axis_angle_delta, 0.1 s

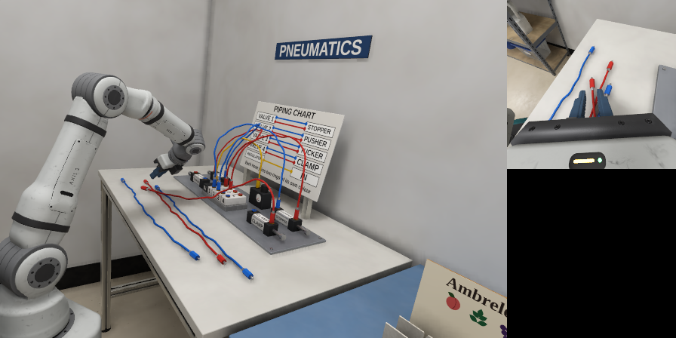R 590 105 896, 8 73 -68, 100 -10 2, 20. Base. Camera -343 -658 1240, 90 37 -24, 40 -91 11

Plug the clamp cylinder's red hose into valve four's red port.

position: 0.1 0.3 -1.9; rotation: 0.70 0.25 -0.67 1.5
base: 0.0 0.0 0.0
